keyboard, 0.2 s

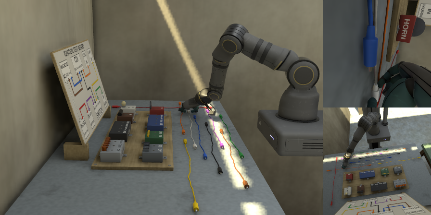R 132 466 1683, 1 65 76, -100 0 1, 12, tips 14 22 90, 14 57 91, 5 36 62. Base. Camera 470, 0 26 97, 100 -1 0

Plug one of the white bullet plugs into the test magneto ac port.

> x2 thumb 0 2 0 index 0 -3 0
